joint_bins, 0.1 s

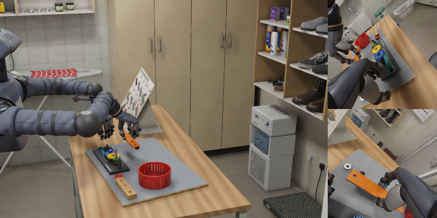R joints 89 20 -91 99 54 -75 72, 567 19 111, 1 0 -100, 98 21 1, 27, tips 15 24 124, 23 67 125, 7 67 125, -10 42 56, -22 42 51. L joints 62 58 -64 118 90 -63 -21, 445 146 78, 0 0 -100, -26 97 0, 45, tips 15 -17 124, 21 -77 126, 4 -77 125, -12 -78 122, -27 -80 109. Torso joints 676. Base. Camera 399 -1708 828, 18 93 -32, 98 -19 -1

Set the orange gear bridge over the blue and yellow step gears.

132 137 129 145 132 123 132 33 128 128 128 128 128 128 128 128 128 128 128 128 128 128 128 128 128 128 128 128 128 128 120 128 128 128 128 128 128 128 128 128 128 128 128 128 128 128 127 128 128 128
